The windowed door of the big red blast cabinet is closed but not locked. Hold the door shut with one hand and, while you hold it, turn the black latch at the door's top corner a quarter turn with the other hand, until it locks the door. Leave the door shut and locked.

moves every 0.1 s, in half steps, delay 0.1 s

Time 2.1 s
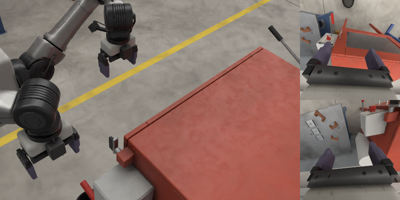C547 R455649343500600500575500566094e375621344 L485660436500600500575500566094e464632513

hold
B500504500
B500515500
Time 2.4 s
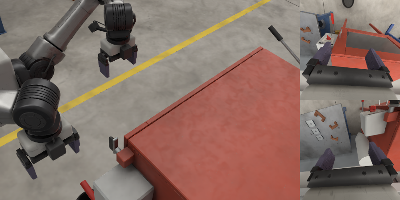C547 R455649343500600500575500566094e375621344 L485660436500600500575500566094e464632513

B500530500
B499544500
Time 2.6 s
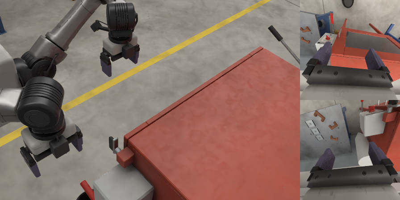C547 R458649345500600500575500566094e377621346 L487660438500600500575500566094e465632514

B499554500
B499559500
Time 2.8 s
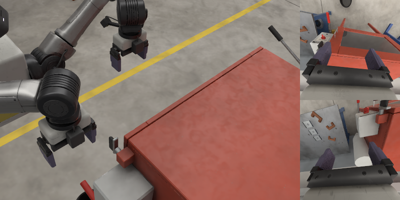C547 R466649352500600500575500566094e384621352 L495660445500600500575500566094e472632520

B499559500
B500554500
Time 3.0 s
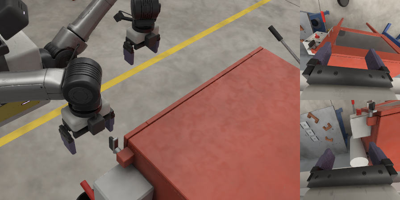C547 R476649361500600500575500566094e393621361 L505660454500600500575500566094e481632529

B500546501
B499535501
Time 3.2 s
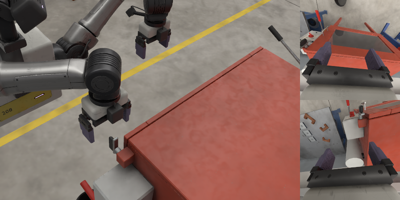C547 R484649369500600500575500566094e402621369 L514660462500600500575500566094e491632537

B499520500
hold
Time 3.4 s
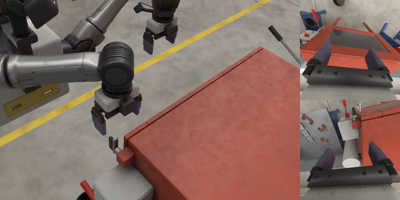C547 R490649374500600500575500566094e409621375 L519660467500600500575500567094e497632543

hold
hold
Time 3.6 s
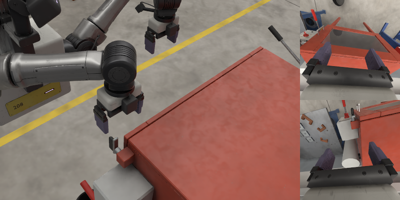C547 R490649374500600500575500566094e410621376 L519660467500600500575500566094e498632544

hold
hold
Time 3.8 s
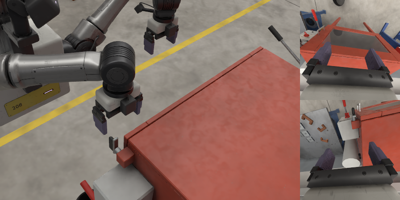C547 R489649374500600500575500566094e410621376 L519660467500600500575500566094e498632544

hold
hold
Re503512484
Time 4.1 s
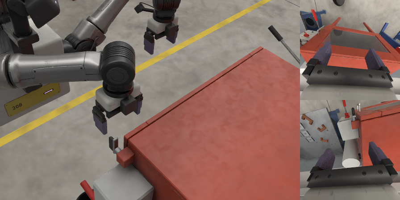C547 R489649374500600500575500566094e410621376 L519660467500600500575500566094e498632544

Re505522470
Re508526469
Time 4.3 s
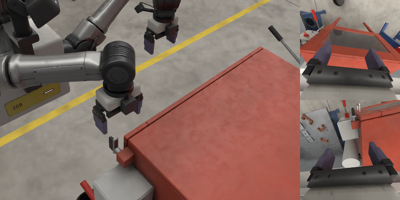C547 R489649374500600500575500566094e410622374 L519660467500600500575500566094e498632544

Re509526473
Re510528474
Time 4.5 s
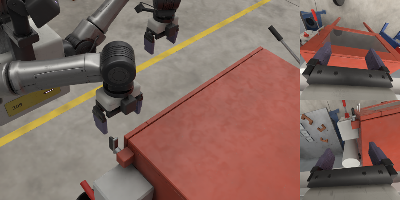C547 R489649374500600500575500566094e411624371 L519660467500600500575500566094e498632544

R497500501498500499460e505524477 L501502498498500499460
R491502510494500494460e486504479 L500514494493502496460
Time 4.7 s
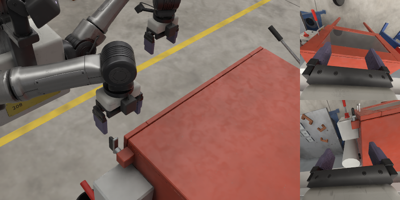C547 R489649374500600500575500566094e412627368 L519660467500600500575500566094e498632544

R483504520487500488460 L499528489486504491460
R474508529480500483500 L500542485479506487460
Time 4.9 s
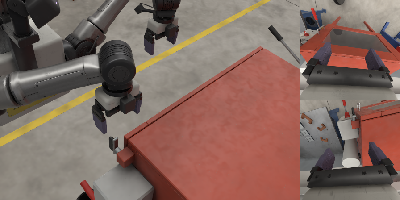C547 R489649375502600498575500566094e411628366 L519661467501600498575501566092e498633545

R467514538476500478500 L502552480474508483460
R466524542472500474460 L503556478471508480460
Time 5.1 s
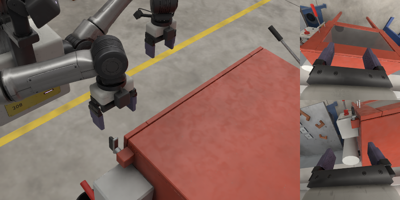C547 R486650378508599490575500566084e405625364 L519666465506599490577502564074e500638547

R468532542472500474460 L503554476471508480460
R471540539474498475466 L506552475470510482460
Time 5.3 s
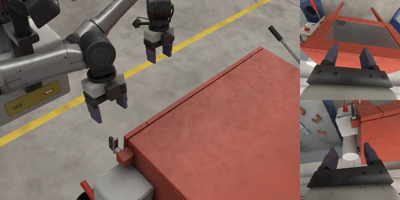C547 R482652383518596480575500566066e399621363 L519672463513597479579503562056e503646551

R475544534474498477500 L509550473472510483460
R480544529475500479500e479474521 L512544475474508483462
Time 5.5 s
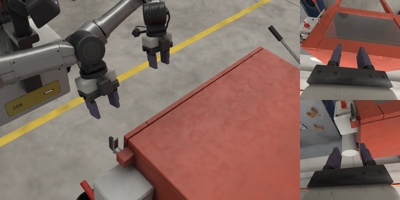C547 R479657387527591470575499567048e394618363 L520678460518593468581505558038e506656553

R486540525479500481500e486476525 L514536475478506484500e522582503
R486542523479500481500 L517534472478506484500e491524514
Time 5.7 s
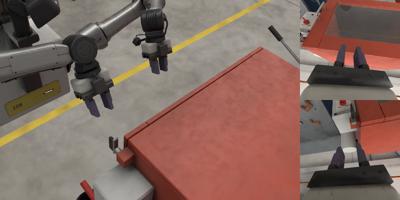C547 R477662390534586461575500567032e392615365 L521683457523588458583505555020e511669554

R488550525476500478500 L524534470474508483500
R488556525474500475500 L529534467470508482500
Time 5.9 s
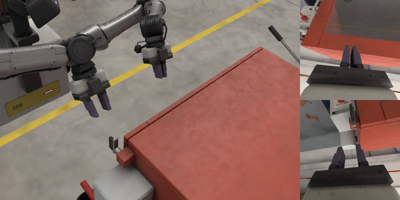C547 R476666393541579455575500567032e391613368 L523686454526582450585505553002e511673555

R491558522474500475500 L534534467470508482500
R494558519472500476500 L532532464470508482500
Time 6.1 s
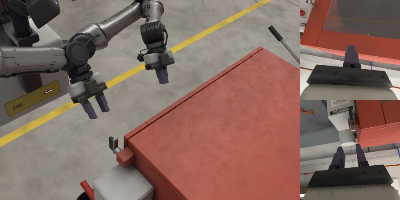C547 R474672395548570447575499567032e392611373 L526690450530574440587505549000e508671558

R495560517472500476500 L529532461471508480500
R497560516472498474500 L522532459471508480500
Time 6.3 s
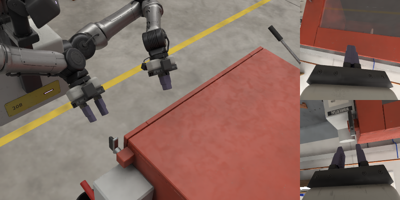C547 R474679397554560440574500567032e396610379 L530694446532565431589505546000e507671558

R500562513472498474500 L512532456471508480500
R501562509472500474500e582540545 L505528458474508483500
